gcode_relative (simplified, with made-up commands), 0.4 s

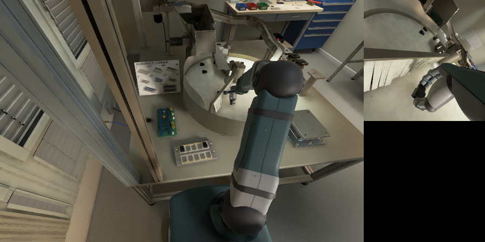R 651 -204 279, -7 -10 -99, 98 -19 -5, 34, tips 15 23 124, 24 71 125, 7 72 125. Base. Camera 15 167 919, 62 -5 -79, -8 -100 0

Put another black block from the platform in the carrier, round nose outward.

G91 G1 X-32.7 Y2.0 Z8.0 A0.1 B-0.3 C-1.1 S18.9
